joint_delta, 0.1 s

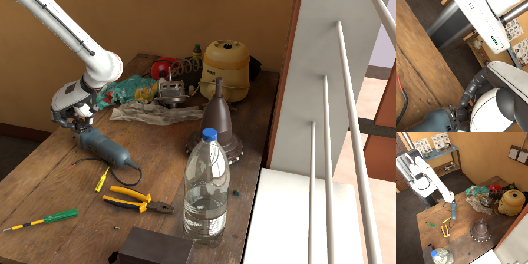R joints 3 39 101 -8 92 145, 484 55 826, 5 29 -96, -98 19 0, 0, tips 24 54 155, 26 79 157, 9 61 95, -14 56 85, -31 57 77. Torso joints 534. Base. Camera 711 -999 1511, 14 81 -56, 99 -15 3

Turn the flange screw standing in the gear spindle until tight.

R453523459381555387500t500500500i500501500m500500503r500501505l500500502 B500500500
